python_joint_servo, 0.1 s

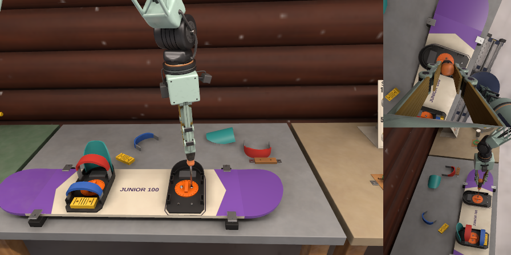R joints 27 26 115 -5 37 56, 617 -315 241, 0 -6 -100, -98 -19 1, 32. Torso joints 145. Camera -92 -367 717, 86 5 -51, 4 -100 -3
arm.servo_j([0.466, 0.455, 2.007, -0.086, 0.653, 0.978])
arm.gripper.move(0.032)
torso.move(0.145)

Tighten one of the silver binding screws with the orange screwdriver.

arm.servo_j([0.462, 0.465, 1.988, -0.093, 0.682, 1.335])
arm.gripper.move(0.017)
